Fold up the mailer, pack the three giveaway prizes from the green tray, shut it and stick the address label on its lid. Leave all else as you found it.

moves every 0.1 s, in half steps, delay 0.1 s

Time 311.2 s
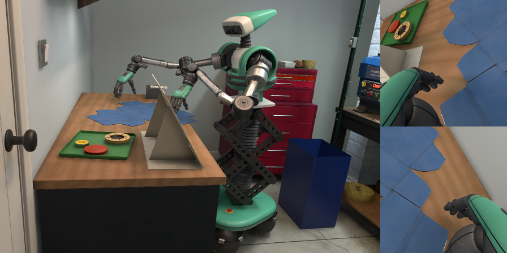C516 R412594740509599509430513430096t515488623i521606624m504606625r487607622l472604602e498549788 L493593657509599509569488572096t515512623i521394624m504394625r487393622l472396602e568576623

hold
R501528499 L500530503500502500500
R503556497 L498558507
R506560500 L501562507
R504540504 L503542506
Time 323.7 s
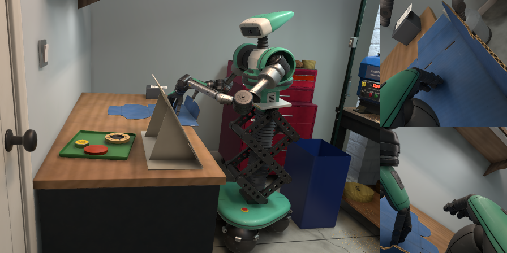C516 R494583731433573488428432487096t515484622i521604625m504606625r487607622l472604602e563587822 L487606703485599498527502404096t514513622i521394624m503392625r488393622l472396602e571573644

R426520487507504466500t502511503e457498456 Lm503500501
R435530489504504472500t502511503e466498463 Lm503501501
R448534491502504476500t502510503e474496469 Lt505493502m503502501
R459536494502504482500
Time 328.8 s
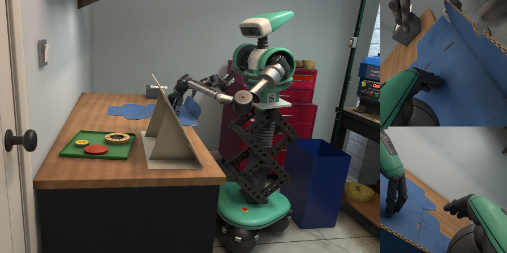C516 R497592747442580485421441483096t515487623i521604625m504606625r487607622l472604602e569579837 L487605703485599499527503404096t515514622i521394624m504394625r488393622l472396602e571573644

R489536559487488504500
R471528554492494500500
R448510532492496488500e485456525
R432494508488496475500
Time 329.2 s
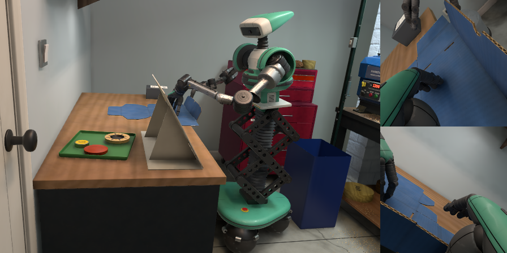C516 R491596755447581476420443483096t515487623i521604625m504606625r487607622l472604602e573567849 L487605703485599498527503404096t515514622i521394624m504394625r487393622l472396602e571573644

R426482487487498471500 Lt504495501
R431482469488500473500 Lm500506502
R443486452493504474500
R455492439496506471500
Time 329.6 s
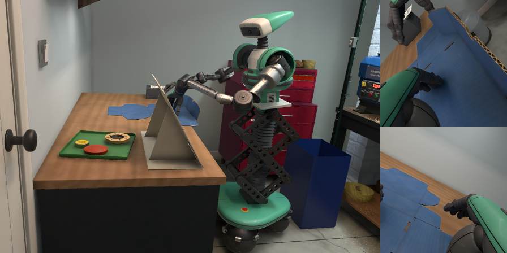C516 R479593750461587470411456488096t515486622i521604625m504606625r487607622l472604602e562569842 L487605703485599499527503404096t515513622i521394624m504394625r488393622l472396602e571573644

R475500428503508470500t501502501
R492504423510512469500
R512512427517514471500e439522404 Lm501506501
R525518436522514477500e449512409
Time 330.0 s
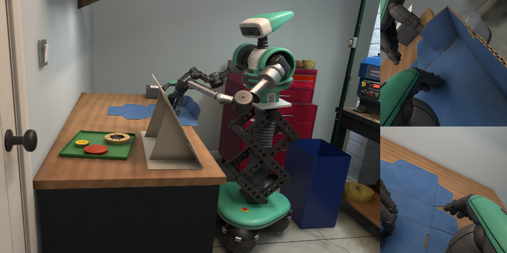C516 R478594736479595478403477493096t514488623i521604625m504606625r487607622l472604602e548576823 L487605703485599499527503404096t515513622i521394624m504394626r488393622l472396602e571573644

R537522452525514483500t502501500
R544522465523512487500
R543520479516510491500t502500500
R536516489512506492500 Lm500505501
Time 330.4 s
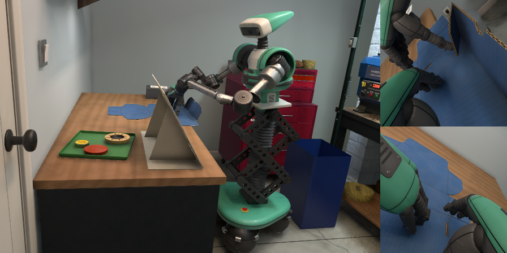C516 R487599728487599494401487499096t515490623i521604625m504606625r487607622l472604602e543578810 L487605703485599499527503404096t515513622i521394624m504394625r487393622l472396602e571573644

R507494496506504495500t501499500
R477466499t501498499
R460444507t501497499
R460436512t500497499
